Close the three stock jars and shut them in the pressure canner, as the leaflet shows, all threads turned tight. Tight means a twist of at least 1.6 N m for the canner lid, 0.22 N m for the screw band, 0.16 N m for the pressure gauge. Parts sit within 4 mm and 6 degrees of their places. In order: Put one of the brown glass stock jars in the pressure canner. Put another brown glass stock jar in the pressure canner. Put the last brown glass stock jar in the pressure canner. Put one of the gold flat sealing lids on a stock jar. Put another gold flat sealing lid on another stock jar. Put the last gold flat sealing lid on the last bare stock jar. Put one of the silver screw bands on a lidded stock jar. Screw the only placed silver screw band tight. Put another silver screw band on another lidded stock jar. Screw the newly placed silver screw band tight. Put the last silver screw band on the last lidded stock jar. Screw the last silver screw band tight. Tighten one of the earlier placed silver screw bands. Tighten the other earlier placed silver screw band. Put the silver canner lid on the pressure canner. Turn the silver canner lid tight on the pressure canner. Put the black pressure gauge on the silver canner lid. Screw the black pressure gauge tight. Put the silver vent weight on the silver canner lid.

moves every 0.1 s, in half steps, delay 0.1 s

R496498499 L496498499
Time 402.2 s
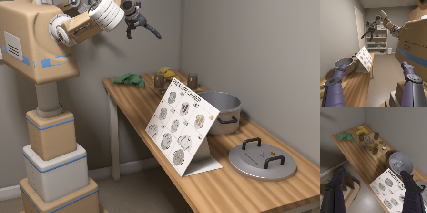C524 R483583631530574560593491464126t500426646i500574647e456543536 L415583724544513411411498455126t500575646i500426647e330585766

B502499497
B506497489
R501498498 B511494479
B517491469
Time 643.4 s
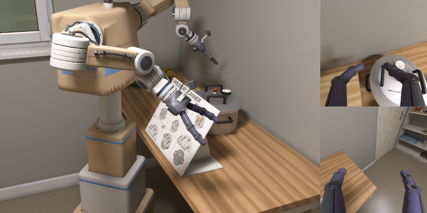C524 R537617473576557468460502408126t500425646i500574647e442556462 L570622678572569507510499401046t500532646i500469646e516547721

L495498526
hold
L498496503
hold
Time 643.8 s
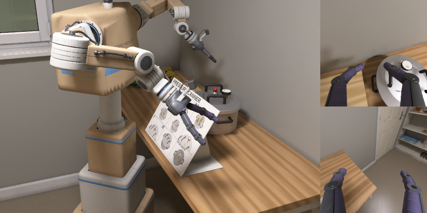C524 R537617473575557468460502408126t500425646i500574647e442556462 L570622683573568507510500400046t500532646i500469646e511553727

hold
hold
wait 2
L497498498
hold
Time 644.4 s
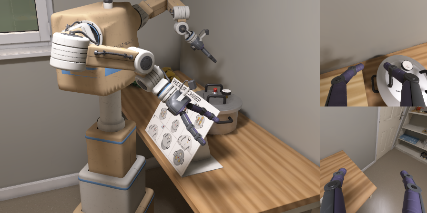C524 R537617473575557468460502408126t500425646i500574647e442556462 L570622683573568507510500400046t500532646i500469646e511553727

hold
L497496501
hold
hold
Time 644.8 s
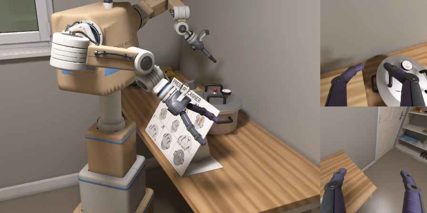C524 R537617473575557468460502408126t500425646i500574647e442556462 L570622683573568507510500400046t500532646i500469646e511553727

hold
hold
hold
hold
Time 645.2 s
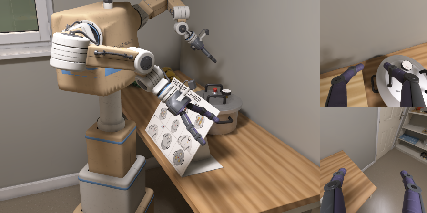C524 R537617473575557468460502408126t500425646i500574647e442556462 L570622683573568507510500400046t500532646i500469646e511553727

hold
hold
hold
hold
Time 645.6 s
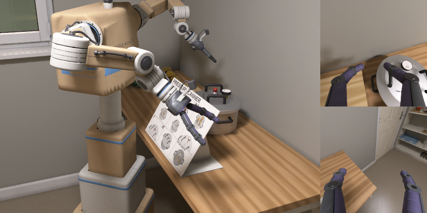C524 R537617473575557468460502408126t500425646i500574647e442556462 L570622683573568507510500400046t500532646i500469646e511553727

done
